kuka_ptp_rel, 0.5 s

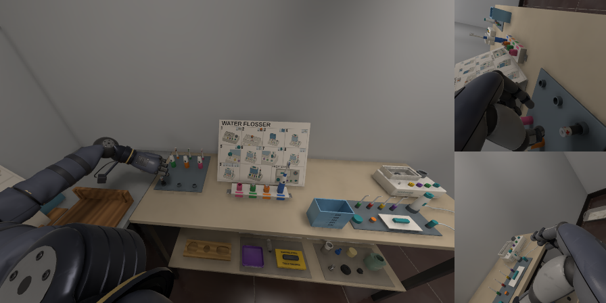R joints -37 32 77 129 99 -56 54, 338 -470 290, 71 67 -21, 69 -72 3, 96, tips 15 -12 123, 21 106 124, 4 106 125, -13 107 122, -28 104 102. L joints 116 120 -113 99 121 -67 -113, 349 561 102, 53 14 -83, -27 96 -1, 16, tips 15 -25 124, 15 -69 126, 7 -43 74, -10 -40 66, -22 -39 60. Torso joints 640. Base. Head 36 36. Camera 121 51 567, 66 47 -59, 58 -81 0

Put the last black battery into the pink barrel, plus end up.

R: PTP_REL {A1 0.00, A2 -0.07, A3 0.04, A4 0.01, A5 0.05, A6 -0.03, A7 -0.06}
L: PTP_REL {A1 1.38, A2 0.23, A3 -2.64, A4 -5.35, A5 1.30, A6 -1.53, A7 -5.65}
L: GRIP(16.4)
